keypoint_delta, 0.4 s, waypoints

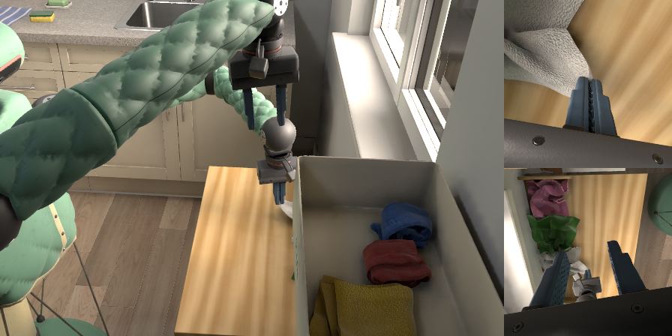R 36 439 799, 9 100 -1, -98 9 -16, 42. L 97 865 1126, 7 100 1, -99 7 -14, 2. Camera 933, 1 56 83, 100 -3 0

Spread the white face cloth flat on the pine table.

R497547539494501505495498499 L454479508503499502494499497
